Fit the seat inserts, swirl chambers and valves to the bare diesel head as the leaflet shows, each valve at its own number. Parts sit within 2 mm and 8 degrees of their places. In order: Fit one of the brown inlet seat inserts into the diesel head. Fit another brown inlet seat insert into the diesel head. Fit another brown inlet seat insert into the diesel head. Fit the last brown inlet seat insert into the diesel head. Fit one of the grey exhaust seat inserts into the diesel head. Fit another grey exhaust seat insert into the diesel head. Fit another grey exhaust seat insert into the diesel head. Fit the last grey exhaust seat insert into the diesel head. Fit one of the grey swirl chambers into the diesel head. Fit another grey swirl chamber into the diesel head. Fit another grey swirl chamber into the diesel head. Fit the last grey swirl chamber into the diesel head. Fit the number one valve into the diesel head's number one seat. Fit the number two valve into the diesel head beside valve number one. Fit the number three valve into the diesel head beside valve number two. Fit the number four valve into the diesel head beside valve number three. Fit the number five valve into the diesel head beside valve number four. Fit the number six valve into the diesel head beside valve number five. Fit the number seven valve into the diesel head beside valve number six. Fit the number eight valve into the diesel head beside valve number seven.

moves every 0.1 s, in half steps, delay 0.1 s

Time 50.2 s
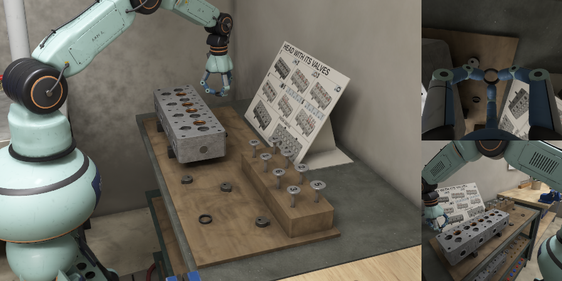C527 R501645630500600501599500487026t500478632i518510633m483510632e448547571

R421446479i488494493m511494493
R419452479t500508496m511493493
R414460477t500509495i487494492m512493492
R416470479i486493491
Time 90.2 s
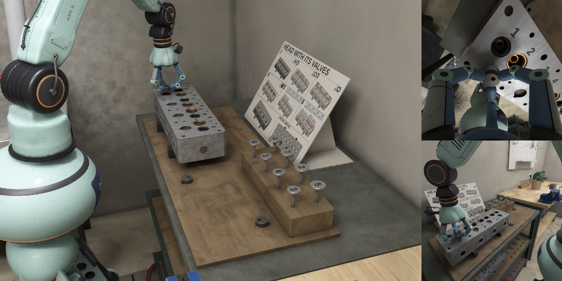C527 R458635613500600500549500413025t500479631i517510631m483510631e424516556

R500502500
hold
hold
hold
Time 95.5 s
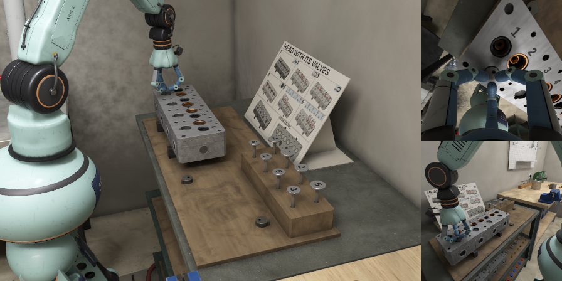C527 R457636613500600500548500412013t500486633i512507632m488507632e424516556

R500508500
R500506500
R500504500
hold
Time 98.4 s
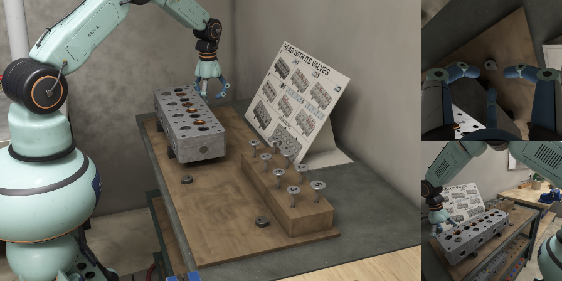C527 R493653625499600500573500432045t500470633i526515633m474515633e445542570

R500532500
R499516501
R499508499
hold
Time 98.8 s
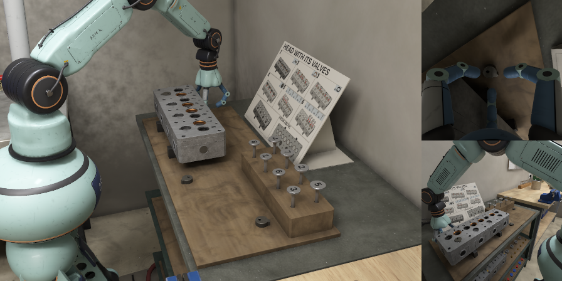C527 R493659626500600500573500432045t500470633i526515633m474515633e447546571

R500500500
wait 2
R500512500
R500524497
R500530497
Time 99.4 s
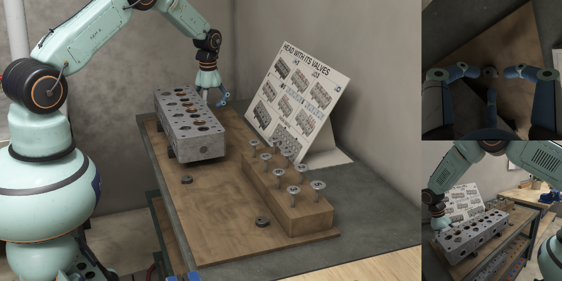C527 R493660625500600500573500432045t500470633i526515633m474515633e447547572

R501528499t500504500i495497500m505497500
R500520500t500510500i490494500m510494500
R500512500t500512500i490494500m510494500
Rt500505498i494497497m506497497
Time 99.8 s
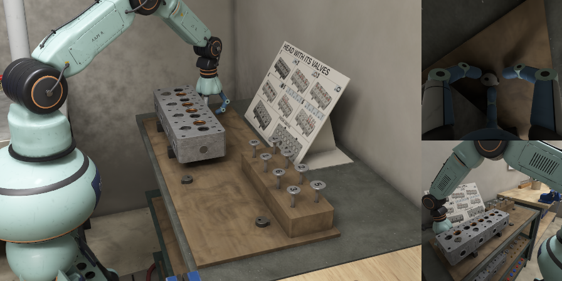C527 R493666625500600500573500432036t500474633i523513633m477513633e448550573

Rt500510493i488493490m513492490
Rt500516488i482489483m520487481
Rt500517489i482490485m521485482
Rt500515490i485491488m519486484
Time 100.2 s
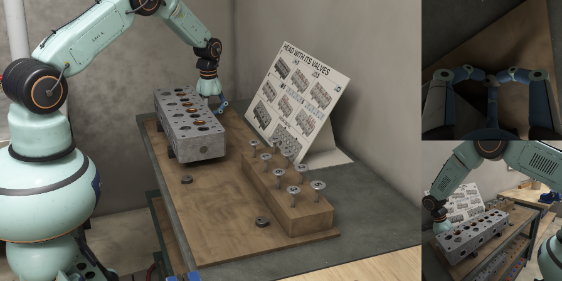C527 R493666625500600500573500432025t500478632i515509629m482513631e448550573

Rt500511493i489493493m515488489
Ri490493493m514488489
hold
Ri490494493
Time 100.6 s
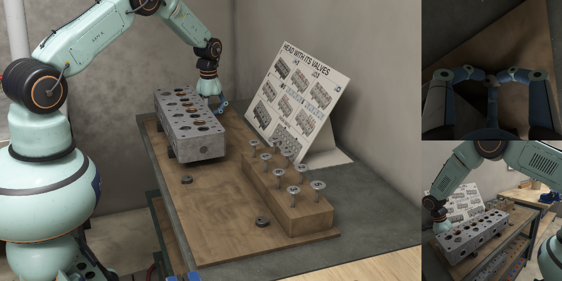C527 R493666625500600500573500432024t500479632i515509629m482513632e448550573

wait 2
R500494500
R500486500
R500476500
R499468499
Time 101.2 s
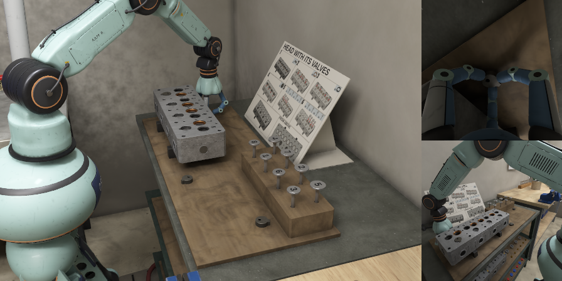C527 R493665625500600500573500432024t500479632i515509629m482513632e448550572

R500462500t500512492i489493492m515487487
R500460500500498500500t500514491i486492490m517485485
R500460500500484500500t500516489i484491487m519484482
R500460500500470500500m520484481
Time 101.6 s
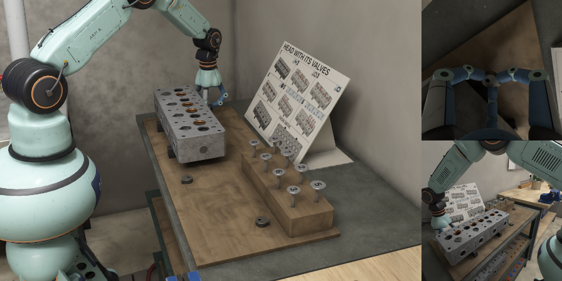C527 R493657625500600500574500432024t500479632i515509629m482512632e447545571

R500464500500464500500t500517488i484490487
R501462501500462500500
R500462500499462501500
R497460500500462500500
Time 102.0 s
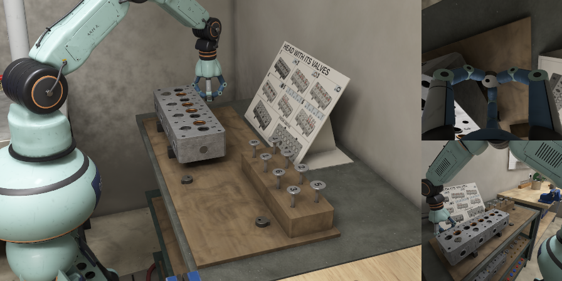C527 R494649625500600500588500453024t500479632i515509629m481512632e445541569

R499460499500462500500
R500462500500462500500
R500462500500462500500
R500464500500462500500
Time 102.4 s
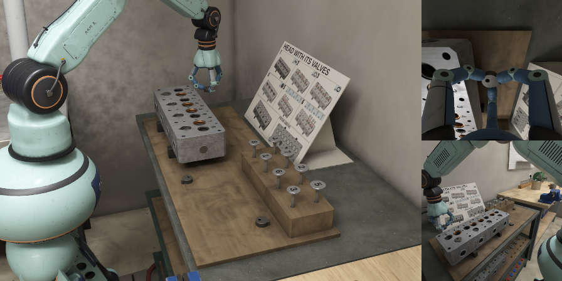C527 R493640625500600500598500481024t500479632i515509629m481512632e443537567

R500462500500464500500m520483481
R499462499500464500500
R497462497500462500500
R498462496501462501500
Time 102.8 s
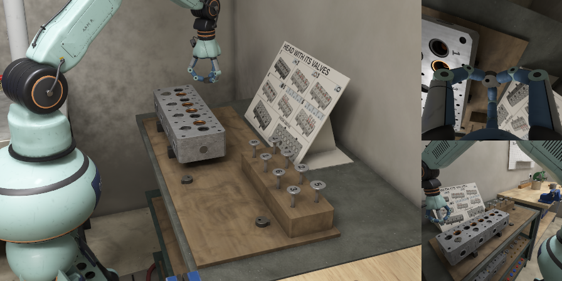C527 R493632625500600500600500509024t500479632i515509629m481512632e441533565

R497464494500464503500
R494464492499464501500
R493464490500462500500i484491488m519483481
R490466488500464500500
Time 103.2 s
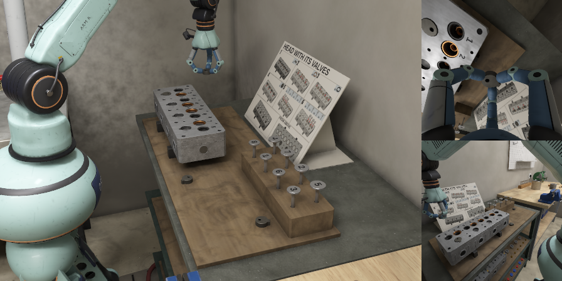C527 R492624624500600500593500538024t500479632i514509629m481512632e439529562

R490464488500464500500
R490466485500464500500
R488468483500464500500
R488468483500462500500
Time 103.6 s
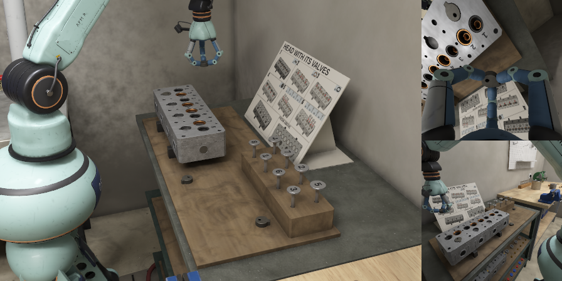C527 R490616621500600500578500562024t500479632i514509629m481512632e436524559

R487470482500462500500t500516488i485491489m519483482
R487470482500464500500
R485470481499464501500
R484472479499462501500
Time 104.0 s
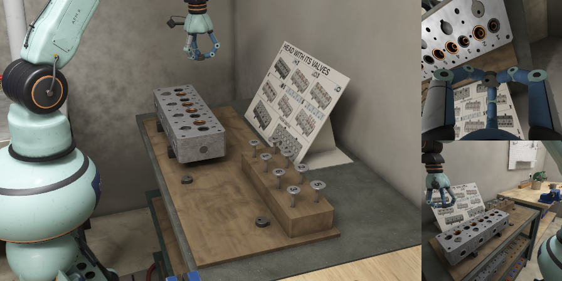C527 R487609617500600501558499582024t500478632i514509629m481512632e432519554

R482474478500462500500
R482474478500464500500
R481474477500464500500i486492489
R482476475500462500500
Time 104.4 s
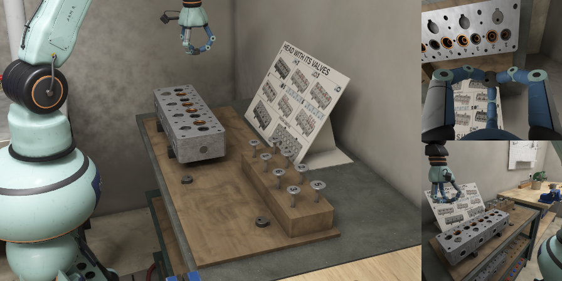C527 R483603612500600500532500595024t500478632i514509629m481511632e428515549

R482480475499462501500
R481480474499464501500
R479480475500464500500
R479482472500462500500
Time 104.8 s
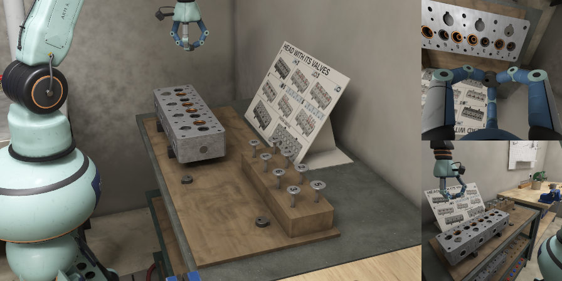C527 R479598607500600500504500600024t500478632i514509629m481511632e424510544

R479486472500462500500i487492490
R478488471500462500500
R478492471500464500500
R478496471499464501500
